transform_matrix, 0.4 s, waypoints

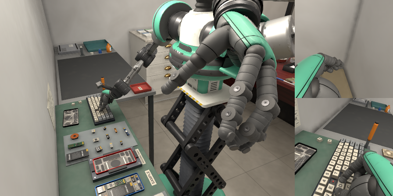R 384 -291 48, 44 -11 -89, -5 -99 9, 3, tips 15 33 124, 16 58 126, 7 44 67, -10 41 60, -21 40 54. L 376 497 500, 73 6 -68, 4 -100 -5, 96, tips 15 12 123, 21 -106 124, 4 -106 125, -13 -107 122, -28 -104 102. Base. Camera 504 666 626, -33 -81 -49, -92 38 -2
right matrix: 0.898 -0.052 0.437 0.384 -0.006 -0.994 -0.106 -0.291 0.440 0.093 -0.893 0.048; gripper: 0.003; thumb: 0.015 0.033 0.124; index: 0.016 0.058 0.126; middle: 0.007 0.044 0.067; ring: -0.010 0.041 0.060; little: -0.021 0.040 0.054
left matrix: 0.683 0.039 0.729 0.376 -0.006 -0.998 0.060 0.497 0.730 -0.045 -0.681 0.500; gripper: 0.096; thumb: 0.015 0.012 0.123; index: 0.021 -0.106 0.124; middle: 0.004 -0.106 0.125; ring: -0.013 -0.107 0.122; little: -0.028 -0.104 0.102
base: 0.000 0.000 0.000

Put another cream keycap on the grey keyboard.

right matrix: 0.898 -0.050 0.437 0.384 -0.005 -0.994 -0.105 -0.290 0.440 0.093 -0.893 0.047; gripper: 0.004; thumb: 0.015 0.032 0.124; index: 0.016 0.059 0.126; middle: 0.007 0.044 0.066; little: -0.021 0.040 0.055
left matrix: 0.683 0.039 0.730 0.376 -0.006 -0.998 0.060 0.497 0.731 -0.045 -0.681 0.500
